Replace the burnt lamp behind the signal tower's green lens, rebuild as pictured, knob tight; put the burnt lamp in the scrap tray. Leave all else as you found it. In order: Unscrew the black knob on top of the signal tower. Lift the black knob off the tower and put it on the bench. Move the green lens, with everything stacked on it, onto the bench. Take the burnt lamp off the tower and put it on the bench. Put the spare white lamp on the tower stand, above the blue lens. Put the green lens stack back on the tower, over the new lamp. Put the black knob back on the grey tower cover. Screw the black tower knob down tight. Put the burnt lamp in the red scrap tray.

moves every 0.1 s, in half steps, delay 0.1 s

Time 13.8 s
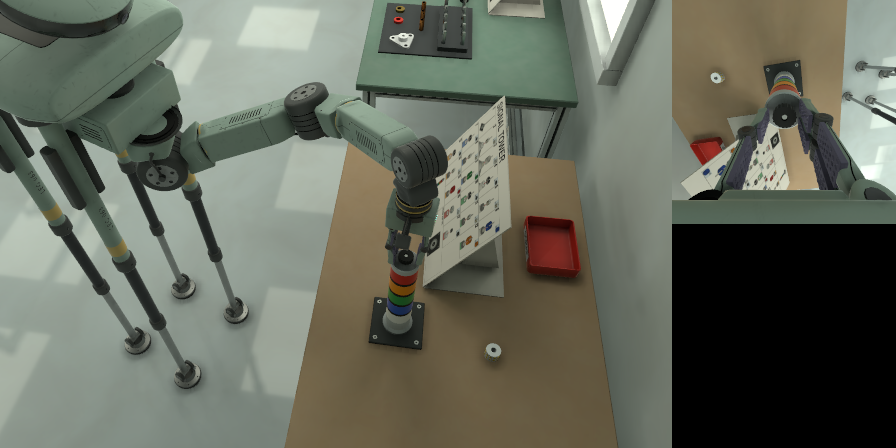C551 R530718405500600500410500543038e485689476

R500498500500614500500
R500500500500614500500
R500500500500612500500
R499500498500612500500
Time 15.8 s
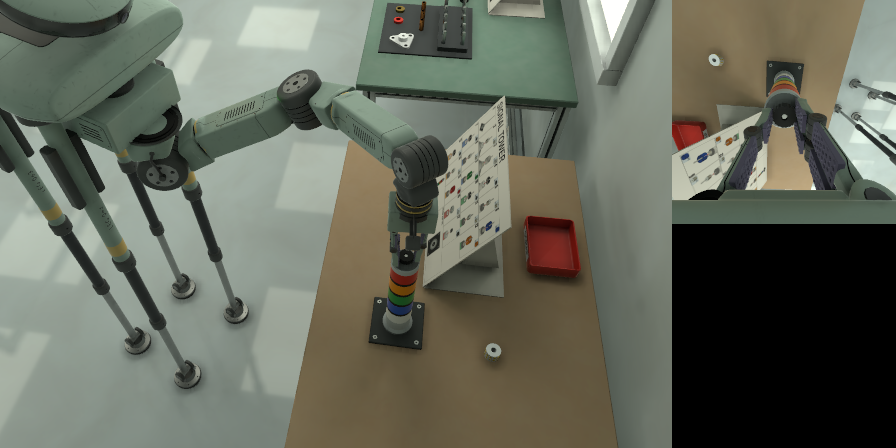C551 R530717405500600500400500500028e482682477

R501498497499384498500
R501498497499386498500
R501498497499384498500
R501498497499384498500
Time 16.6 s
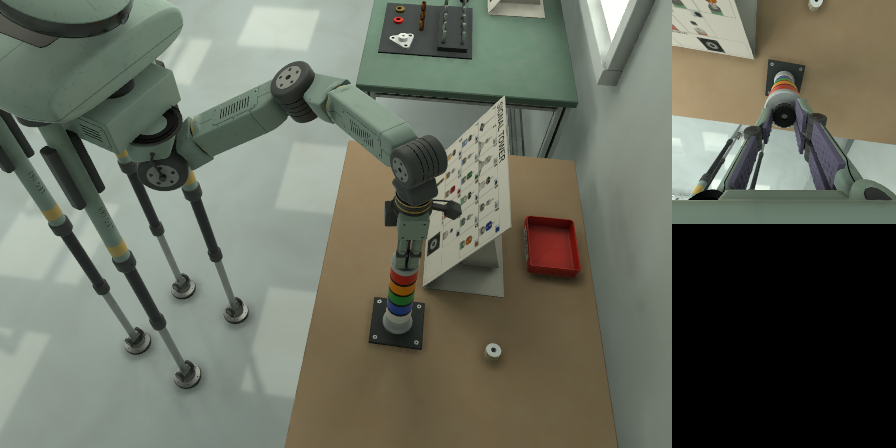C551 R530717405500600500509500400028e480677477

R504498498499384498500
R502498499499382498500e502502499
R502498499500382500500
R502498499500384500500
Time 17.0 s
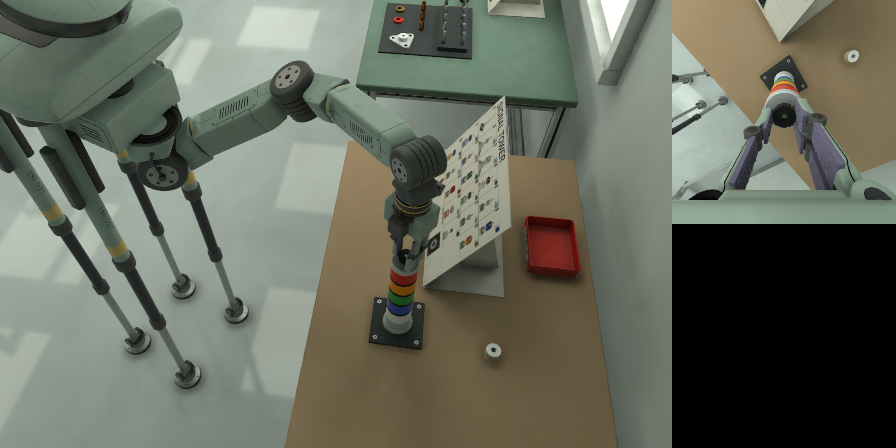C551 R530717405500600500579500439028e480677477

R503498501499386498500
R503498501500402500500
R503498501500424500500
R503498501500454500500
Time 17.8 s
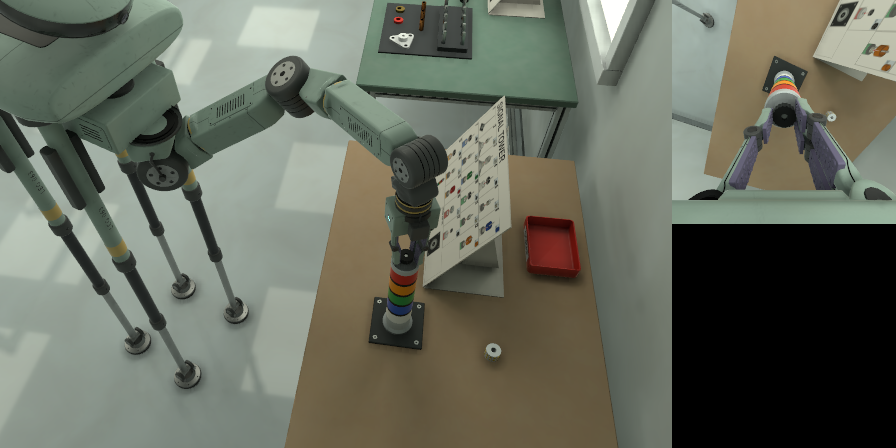C551 R530717405500600500597500523028e478674477

R503498501500560500500
R503498501500588500500
R503498501500604500500
R503498501499616498500
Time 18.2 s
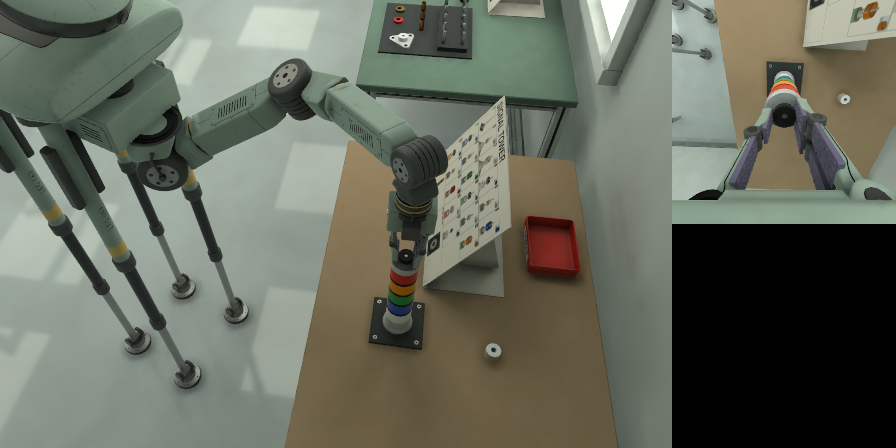C551 R530717405500600500598500478028e479675477

R503498501499620498500
R503500501502620499500
R500502500502616499500
R499502498500616500500
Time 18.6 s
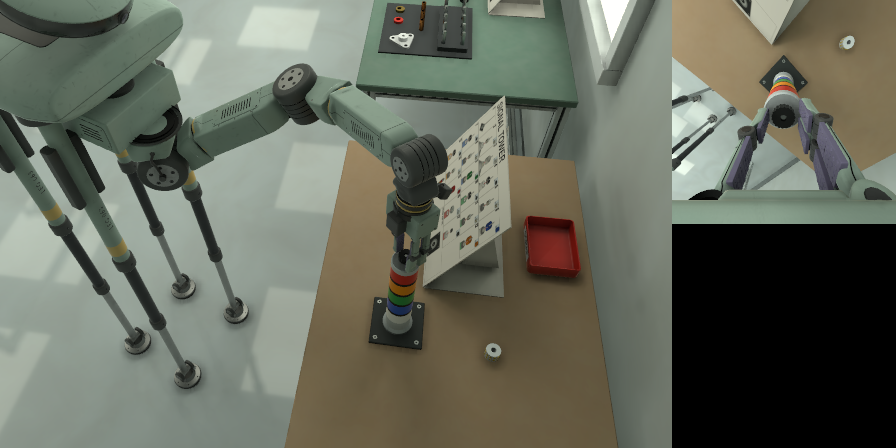C551 R530717405501600500549500413038e481679477

R500500500500616500500
R500500500500616500500
R500500500502616499500
R500500500502614499500
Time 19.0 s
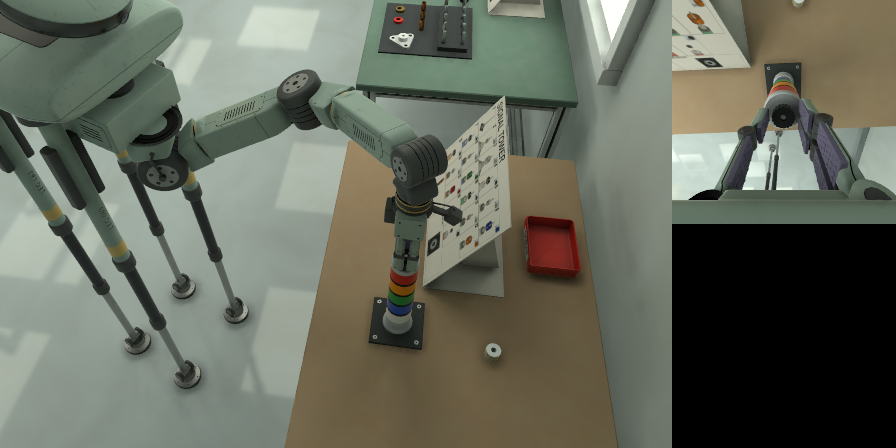C551 R530717405500600500469500405038e482682477

R500500500500616500500
R500500500500616500500
R500500500500614500500
R500500500502616499500
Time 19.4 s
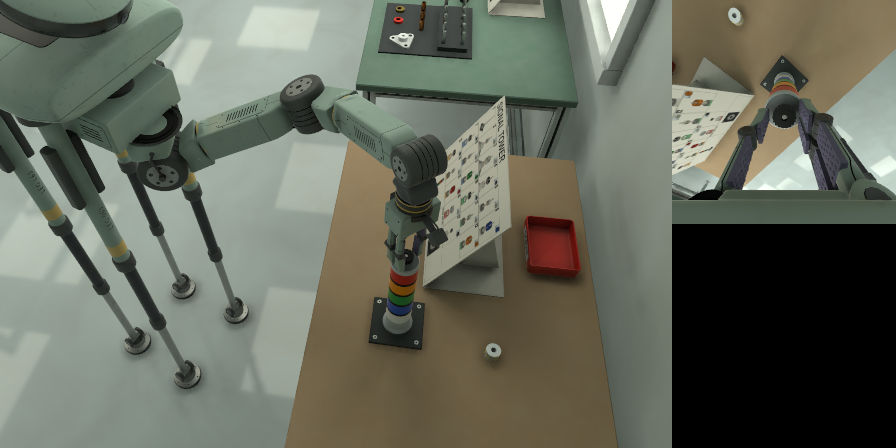C551 R530717405501600500409500459038e484685477

R500500500502614499500
R500500500500614500500
R500502500501614502500
R500502500500616500500
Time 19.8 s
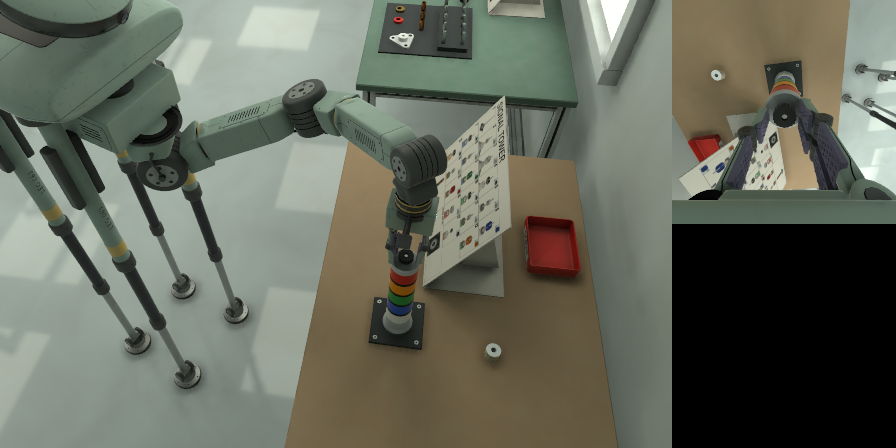C551 R530717405500600500408501539038e484687477

R500500500500616500500
R500498500502614499500e497494499
R499500498502616499500
R500500500500616500500
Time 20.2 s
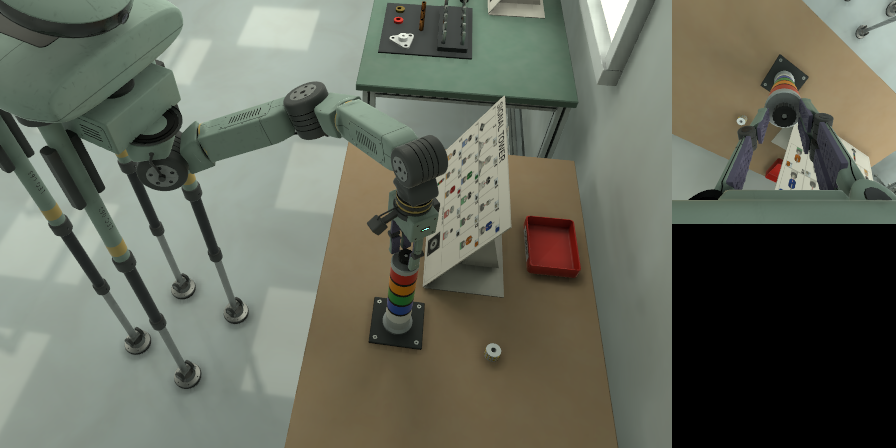C551 R530717405501600500467500594038e485688476

R500500500500612500500
R500500500500596500500
R499500498500570500486
R500500500500516500500
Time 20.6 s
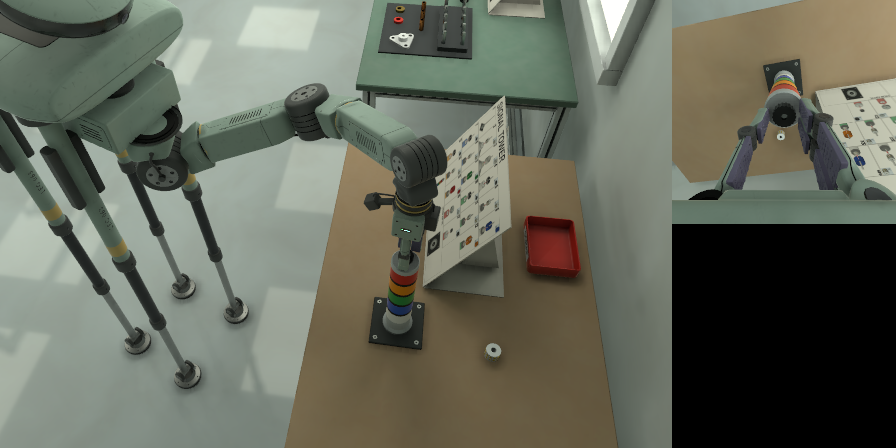C551 R530717405501600500539500592038e485689476

R500500500500460500500
R501500502500416500500
R500500500500394500500
R500500500500384500500
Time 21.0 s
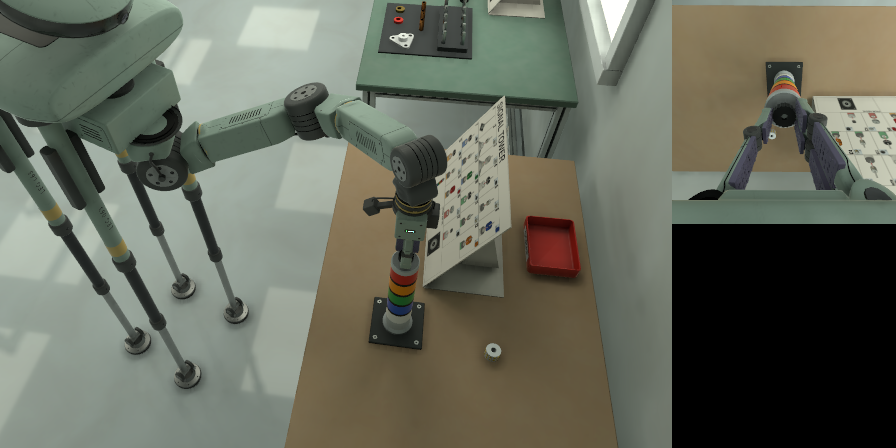C551 R530717405501600500507500600028e485689476

R500500500500384500494
R500500500500382500500
R500500500500384500500
R500500500498384501500
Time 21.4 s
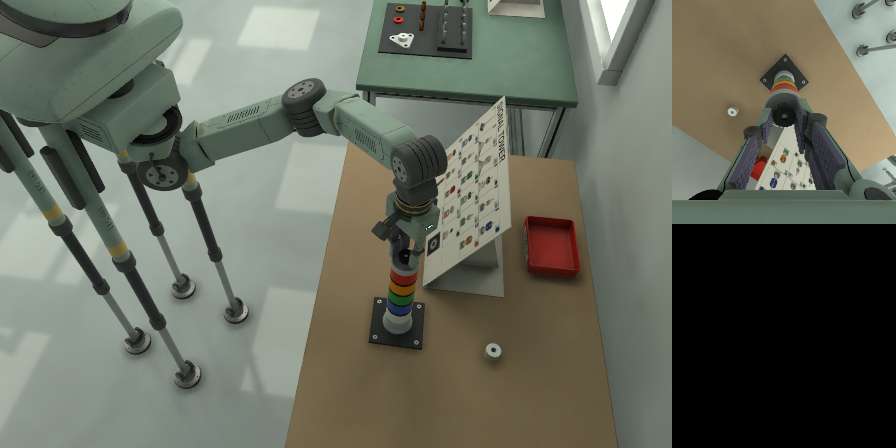C551 R530717405501600500431500573028e484687476

R500500500498384501500
R499500498500382500500
R499500498500384500500
R499500498500384500500
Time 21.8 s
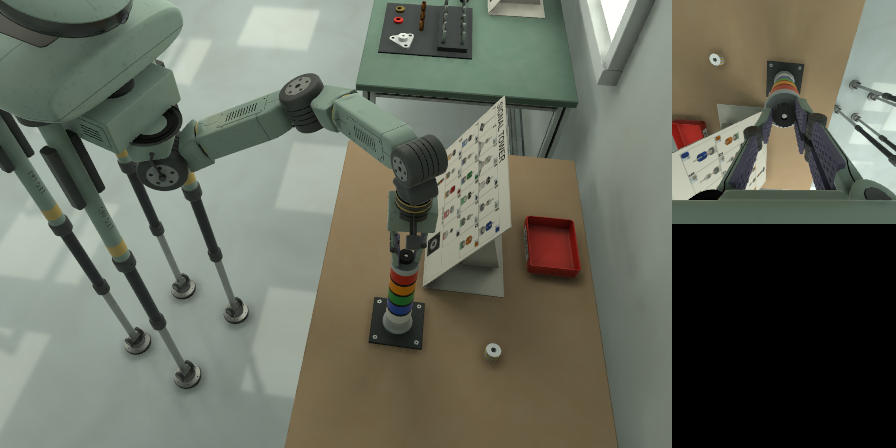C551 R530717405500600500400500498028e483684477

R501500497500386500500
R501500497499386498500
R501500497499382498500
R501500497499384498500
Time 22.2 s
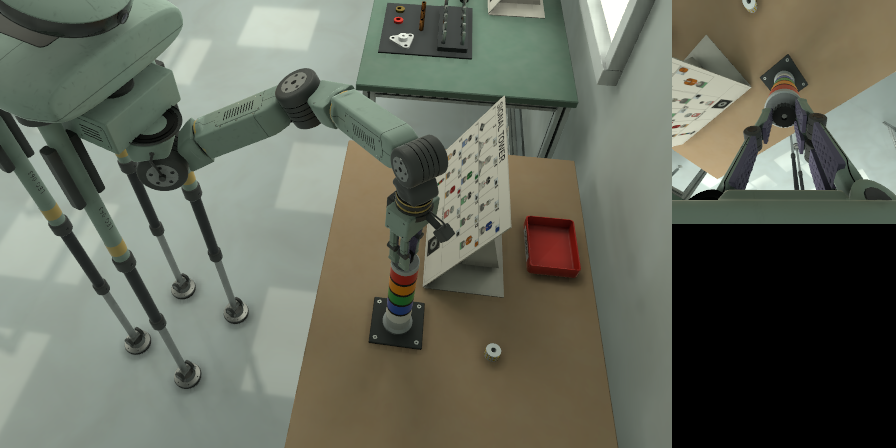C551 R530717405500600500442500418028e482680477

R501500497499384498500
R502500499499386498500
R502500499499384498500
R502500499500384500500e499498498
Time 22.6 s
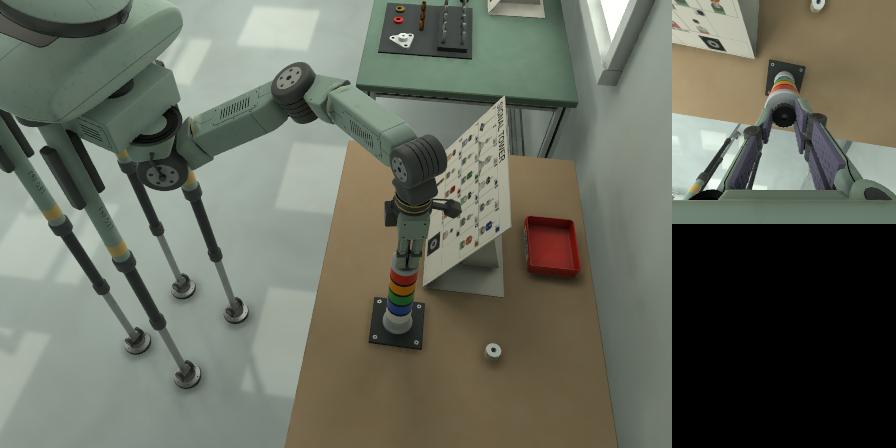C551 R530717405500600500511500401028e480678477

R502500499500384500500
R502500499499384498500e498496501
R502500499499382498500e501504502
R502500499499384498500
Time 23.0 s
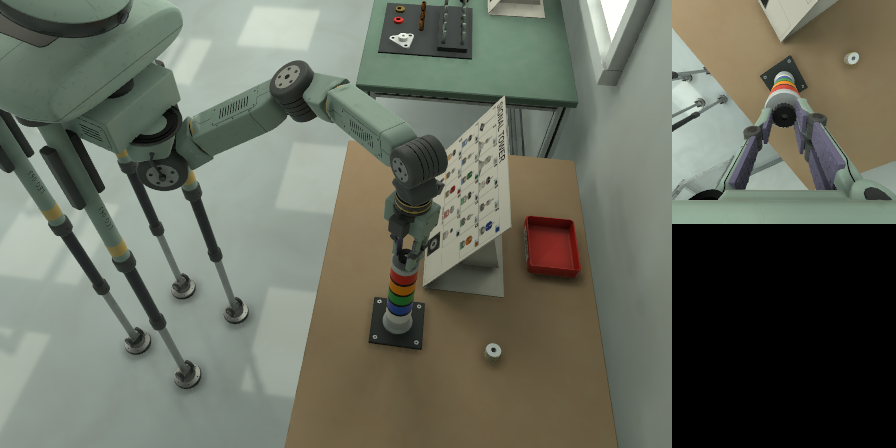C551 R530717405500600500581500441028e480677477

R502500499499386498500
R502500499499402498500
R503500501499424498500
R503500501500454500500
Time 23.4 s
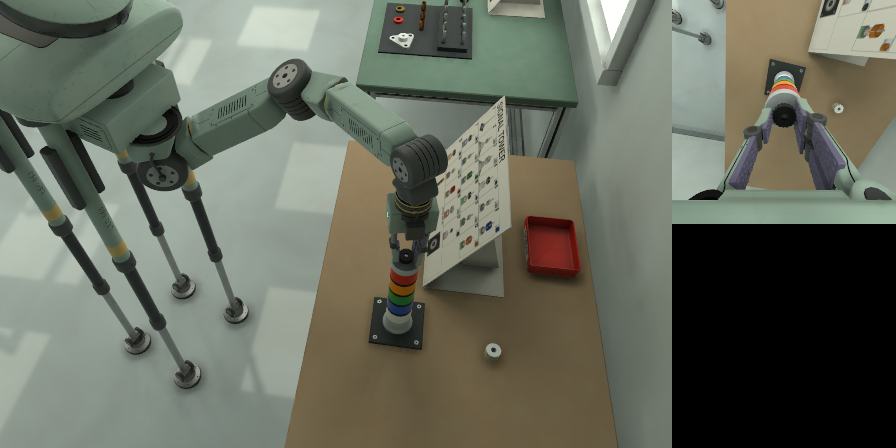C551 R530717405500600500599500511028e479675477

hold
hold
hold
R502500499499528498510
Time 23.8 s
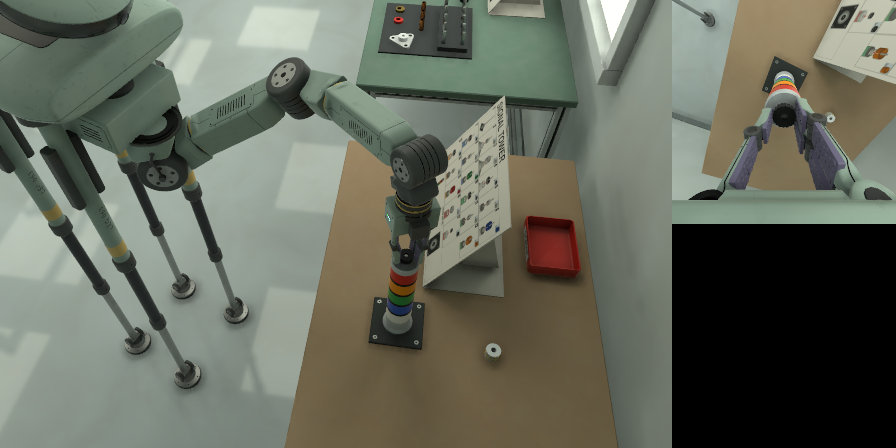C551 R530717405500600500597500524028e478674476

R503500501499560498500
R503500501500590500500
R500500500500606500500
R497500499500614500500
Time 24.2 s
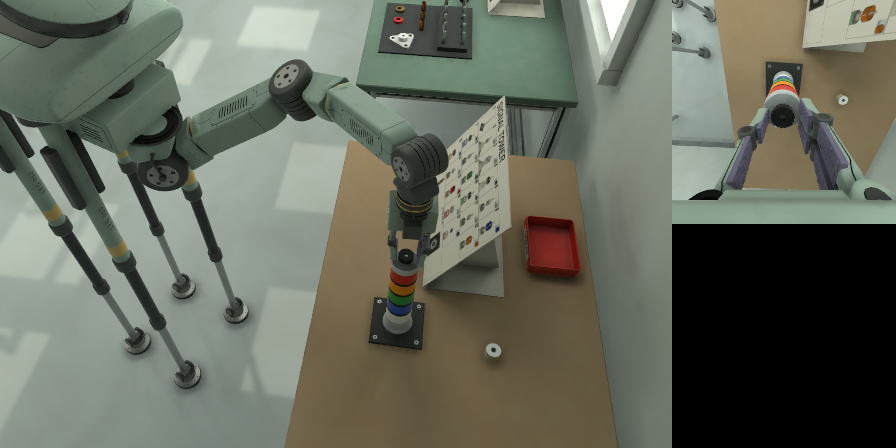C551 R530717405500600500598500478038e479676477

R498500501502614499500
R500500500502614499500
R500500500500616500500
R500500500500614500500
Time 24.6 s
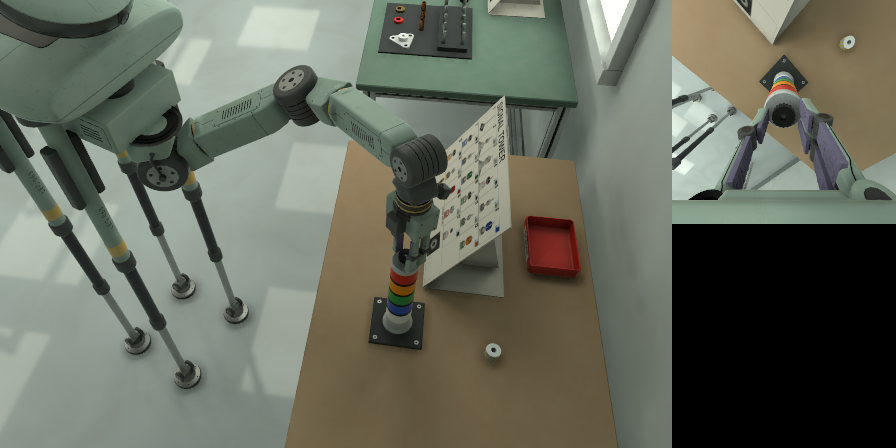C551 R530717405500600500550500413038e481680477

R500500500500614500500
R500502500502616499500
R500500500502616499500
R500500500500614500500
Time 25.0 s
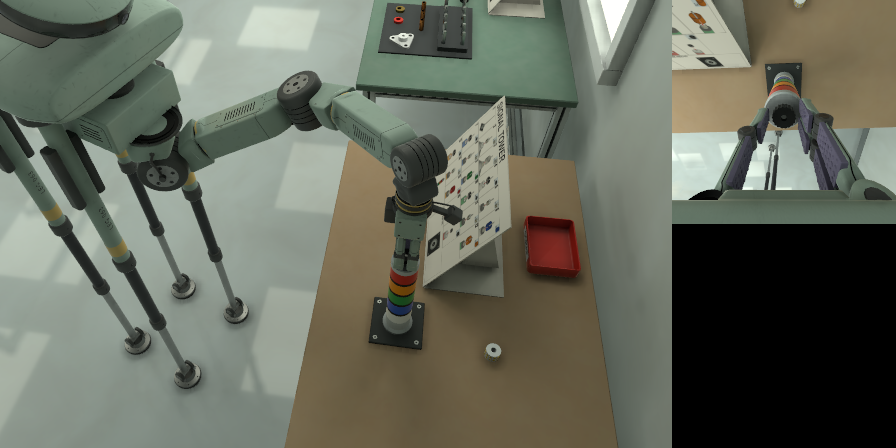C551 R530717405501600500469500405038e483683477

R500500500500616500500
R500500500500616500500
R500500500500614500500
R500500500500616500500
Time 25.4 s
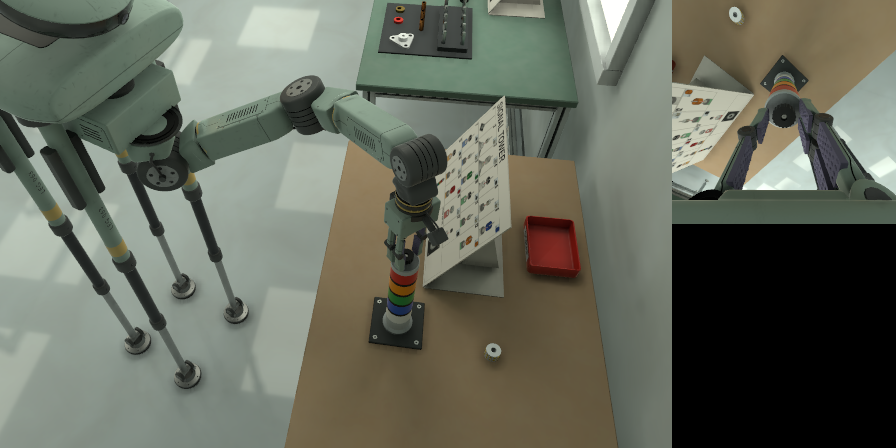C551 R530717405500600500409500458038e484685477

R500500500500616500500
R500500500502614499500
R500502500502618499500
R499500498500616500500
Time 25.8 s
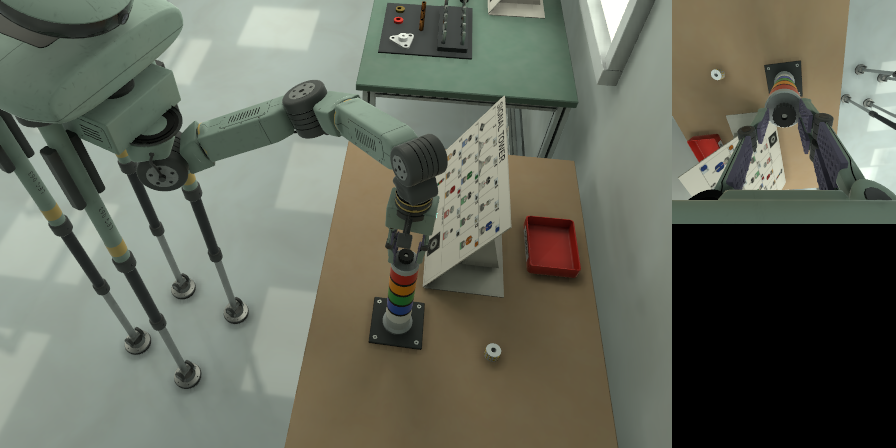C551 R530717405501600500408500539038e485688476

R500500500500614500500e499496503
R500500500500616500500
R500500500502616499500
R500500500500618500500
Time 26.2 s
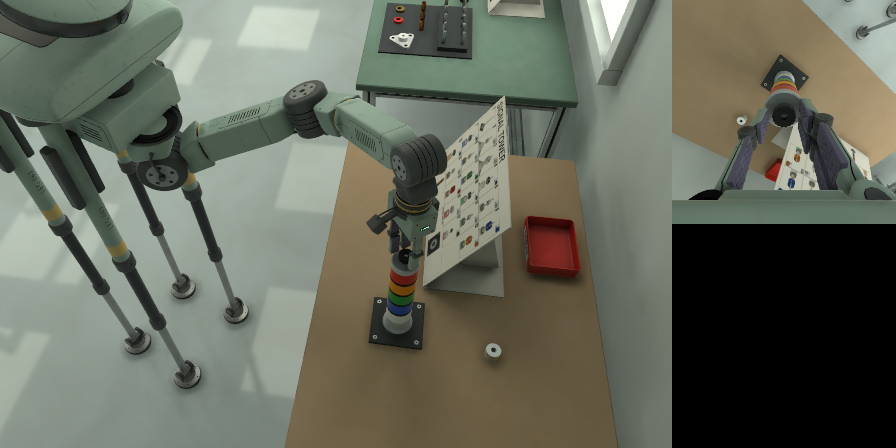C551 R530717405500600500466500594038e485688476

R500500500500614500500
R500500500500596500500
R500500500502572499486
R500500500500516500500
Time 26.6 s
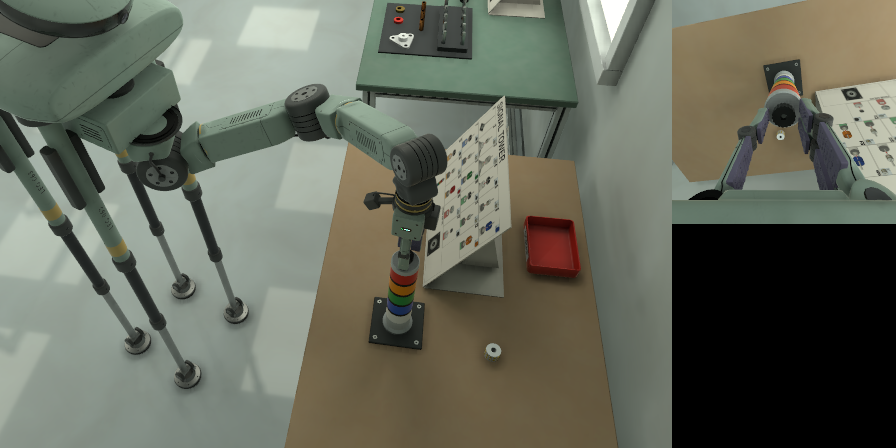C551 R530717405500600500540500592038e485690476

R500500500500460500500
R500500500500416500500
R500500500500396500500
R500500500500386500500
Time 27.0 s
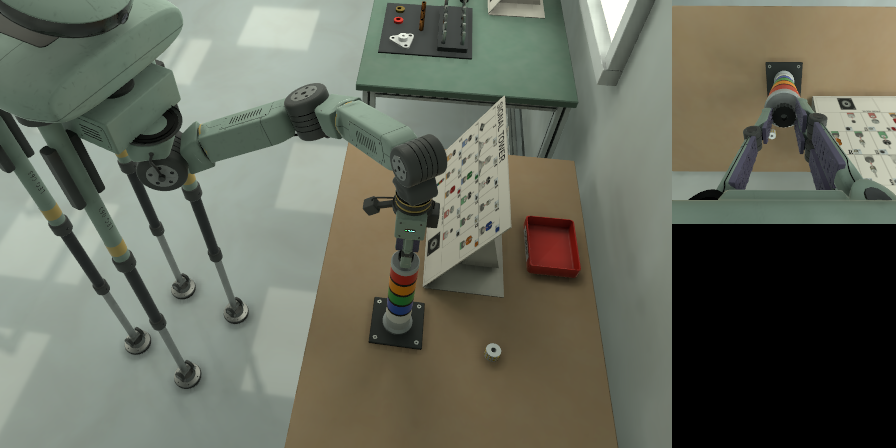C551 R530717405501600500508500600028e485689476

R500500500500384500494
R500500500500382500500
R500500500500384500500
R500500500498384501500
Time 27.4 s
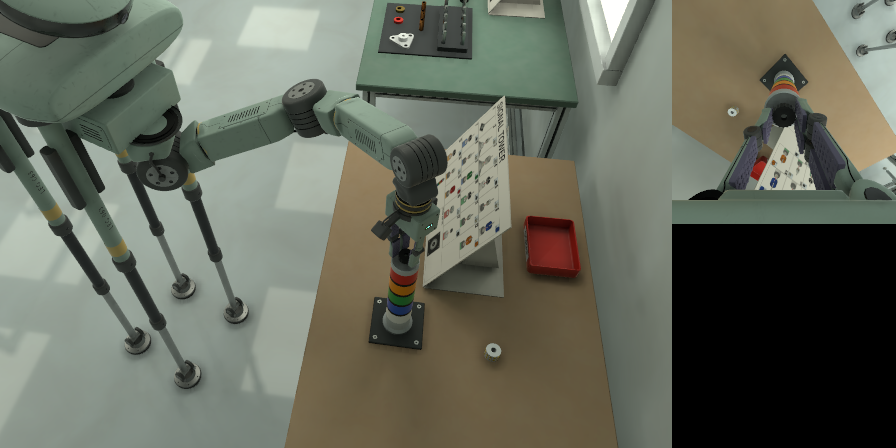C551 R530717405500600500431500573028e484687476

R500500500498384501500
R502500499500382500500
R502500499500386500500
R502500499500386500500
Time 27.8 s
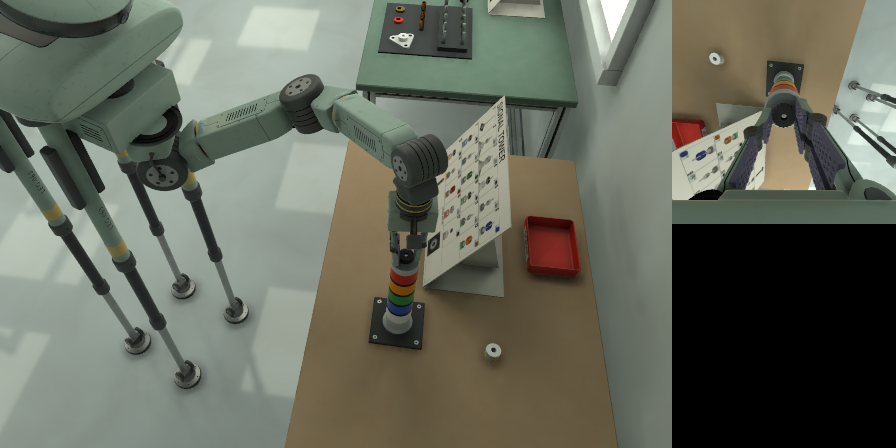C551 R530717405500600500400500498028e483685477

R502500499499384498500
R502500499499386498500
R502500499500382500500
R502500499500382500500
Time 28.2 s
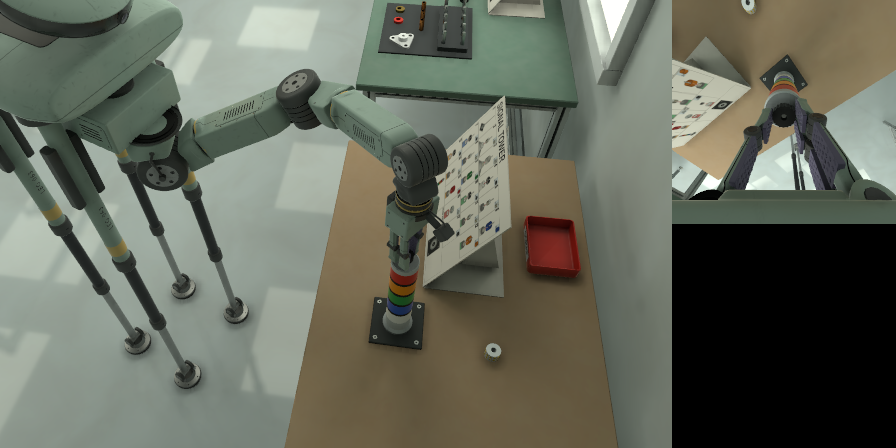C551 R530717405500600500434500425028e482682477

R502500499499384498500
R502500499499384498500
R502500499500386500500
R502500499500386500500e495490498
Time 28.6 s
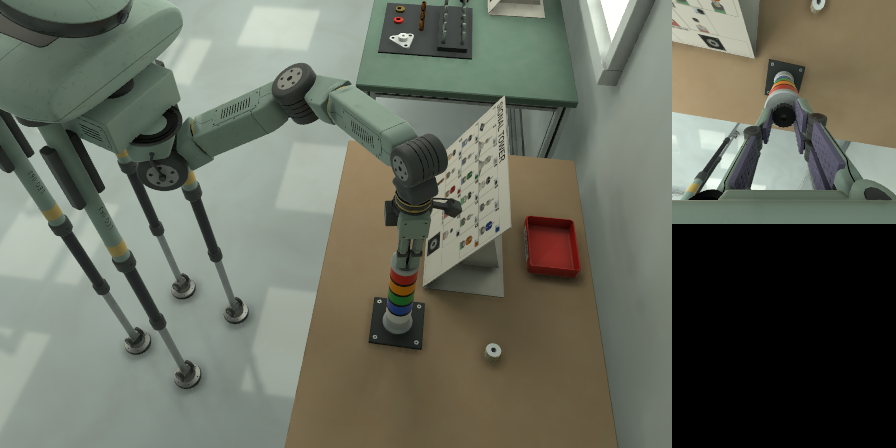C551 R530717405500600500511500401028e481678477

R502500499499384498500e499498503
R502500499499386498500
R502500499500386500500e499498498
R502500499500386500500e502502499
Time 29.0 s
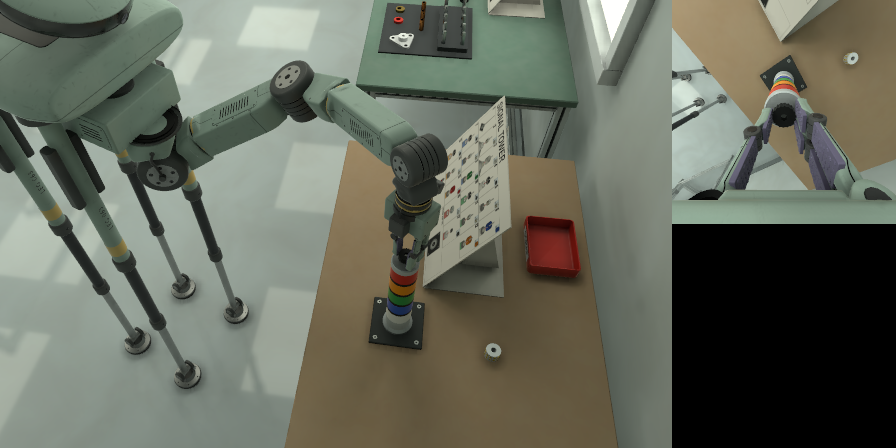C551 R530717405500600500581500441028e480677477

R502500499500388500500
R502500499500404500500
R502500499500422500500
R502500499500456500500
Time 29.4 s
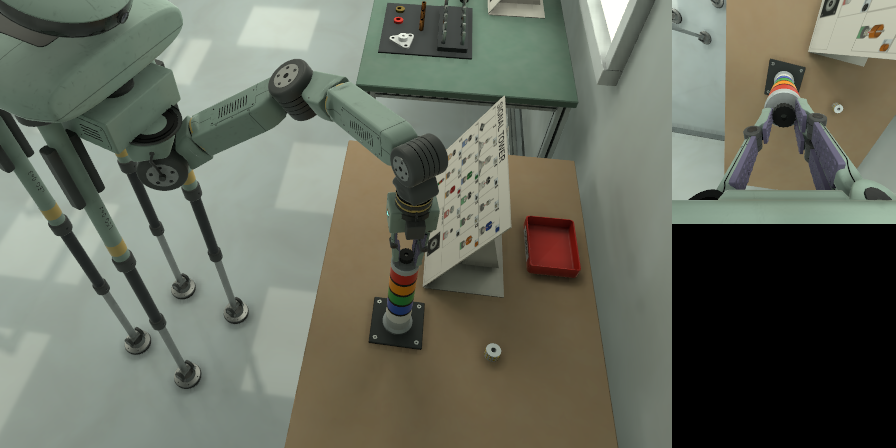C551 R530717405500600500599500511028e479676477

hold
hold
hold
R500500500500528500510
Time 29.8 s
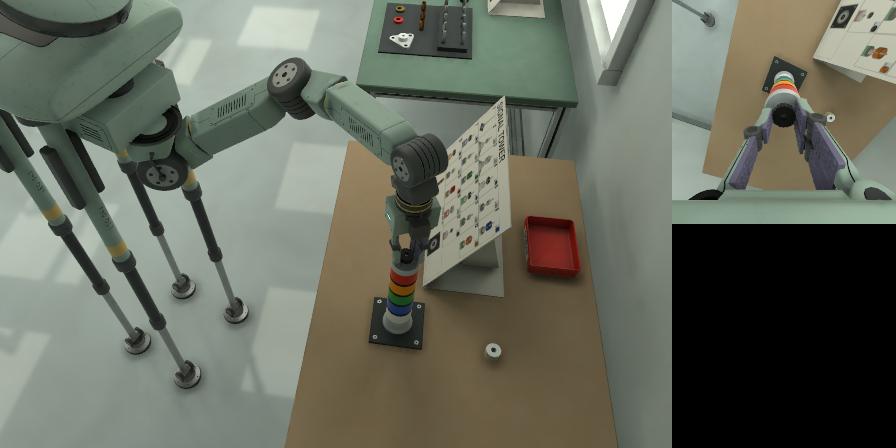C551 R530717405500600500597500524028e479675477

R500500500500558500500
R500500500500590500500
R500500500500606500500
R500500500500614500500
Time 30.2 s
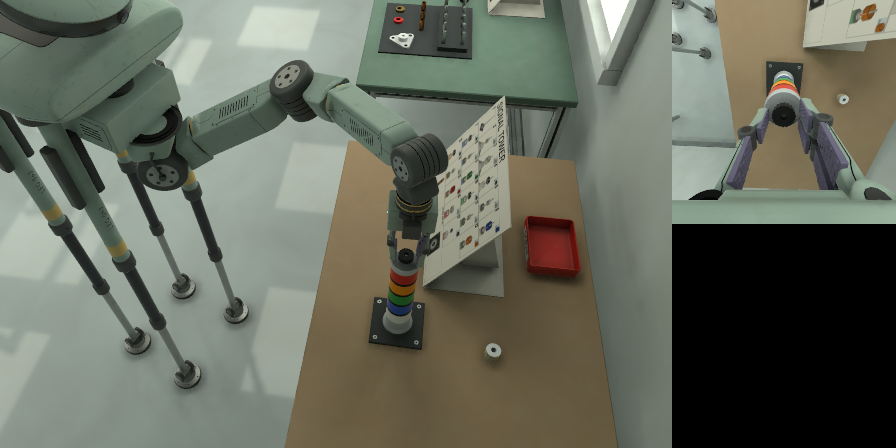C551 R530717405500600500598500478038e480676477

R500500500500616500500
R500500500500618500500
R500500500500616500500
R500500500500616500500
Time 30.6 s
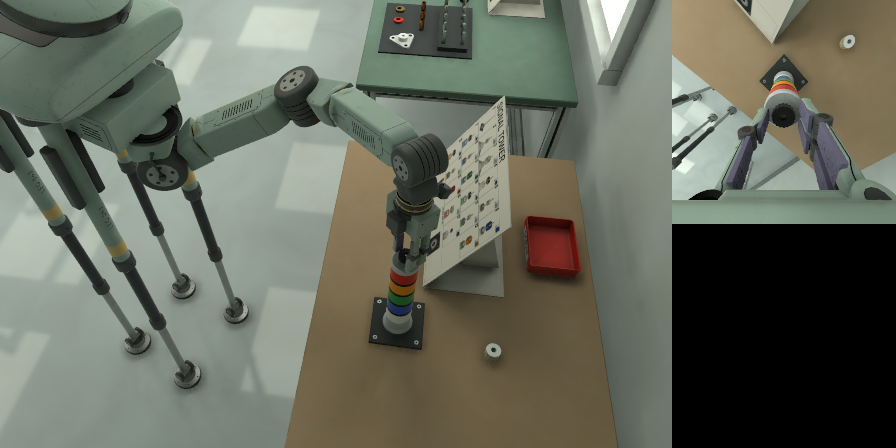C551 R530716405500600500550500413038e481680477

R501502502502616499500
R500500500499616498500
R500500500500616500500
R500500500500616500500
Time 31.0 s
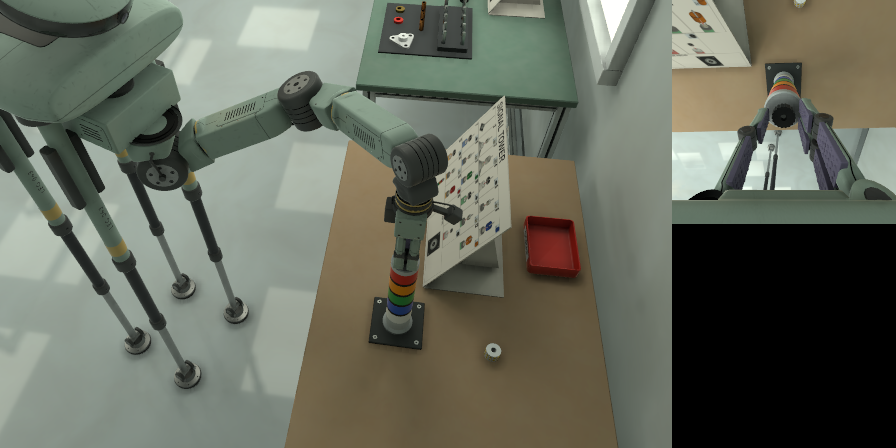C551 R530717405500600500469500405038e483683477

R500500500500614500500
R500500500500616500500
R500502500502618499500
R499500498500616500500
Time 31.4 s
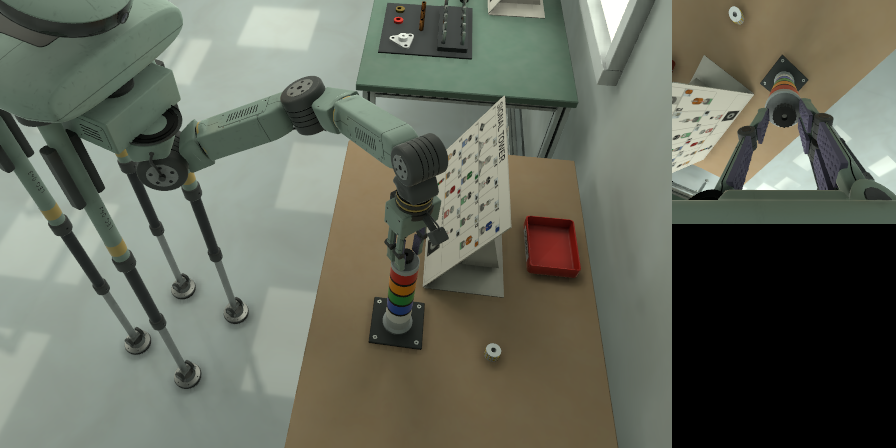C551 R530717405500600500409500459038e484686477

R499500498500614500500
R500500500500614500500
R500500500500616500500
R500500500500618500500
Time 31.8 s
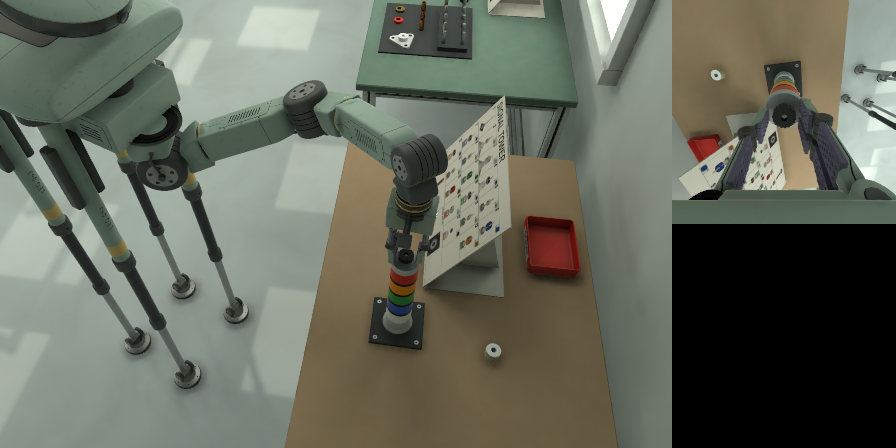C551 R530717405500600500408500539038e485688476

R500500500500616500500e498494501
R500500500500614500500
R500500500500614500500
R500502500500618500500
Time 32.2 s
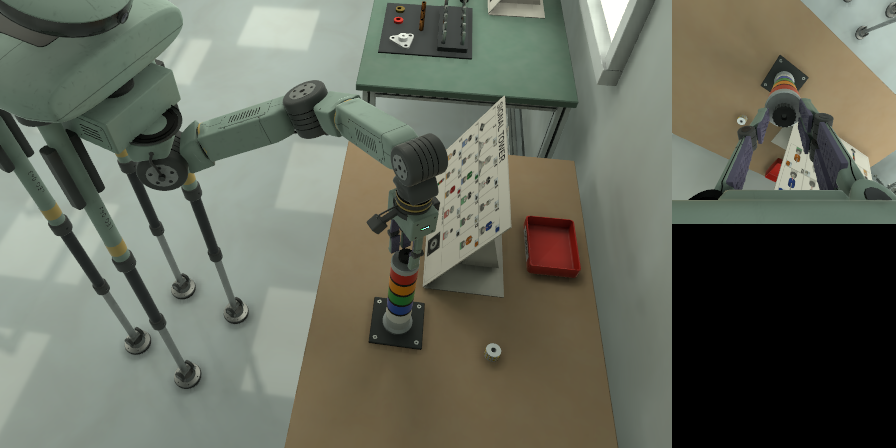C551 R530717405500600500477500597038e485688476

R500500500500614500500
R500498500500598500500
R500500500502572499486
R500502500502516499500e493482503
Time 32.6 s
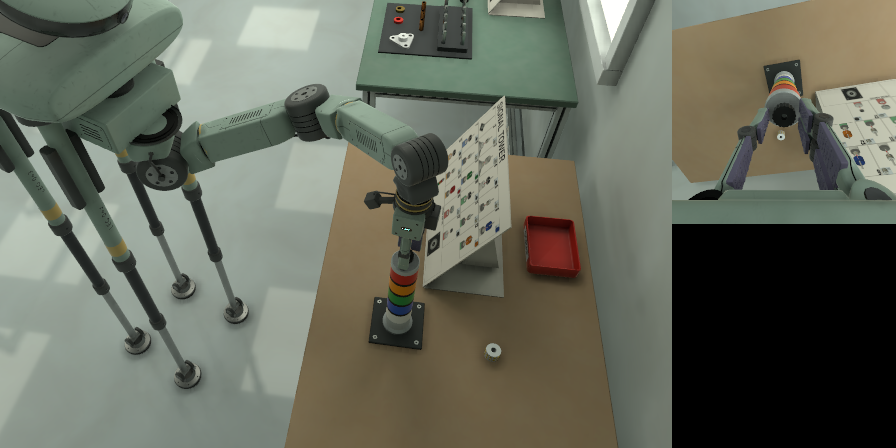C551 R530716405500600500539500592038e485689476

R500500500500460500500
R501498502500416500500
R500498500500396500500
R500498500500386500500
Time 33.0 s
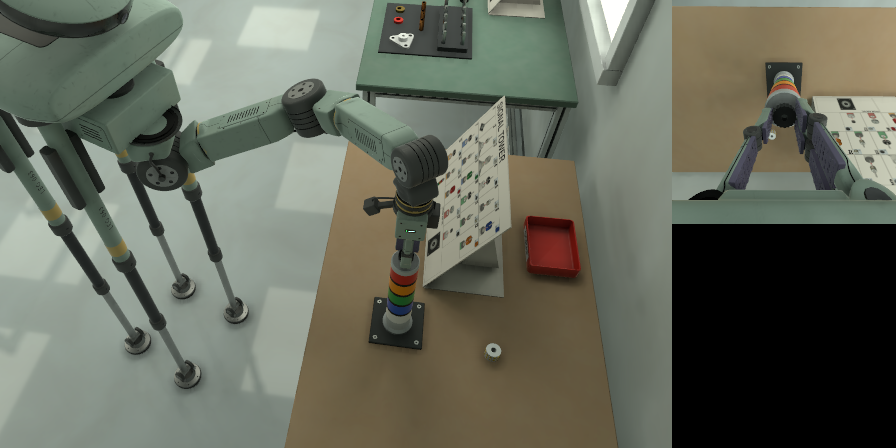C551 R530717405500600500508500600028e484687476

R500498500499384498494
R500498500499384498500
R500498500500384500500
R500498500498382501500
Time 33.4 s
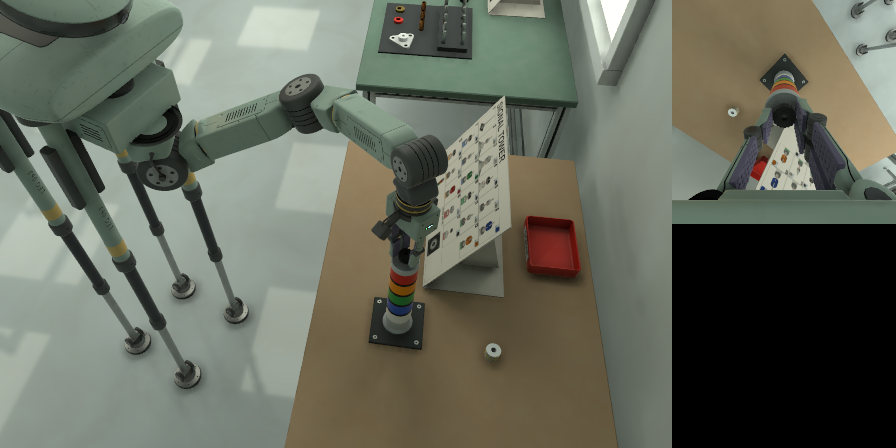C551 R530717405500600501432500574028e483684476

R500498500499382498500
R500498500499384498500
R500498500499386498500
R499498498499386498500
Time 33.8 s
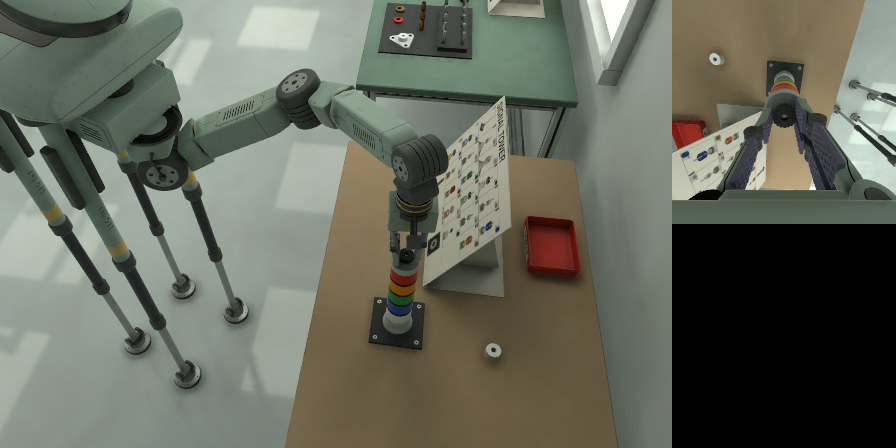C551 R530717405500600500400500499028e482681477

R499498498499384498500
R499498498499384498500
R501498497499384498500
R501498497500384500500
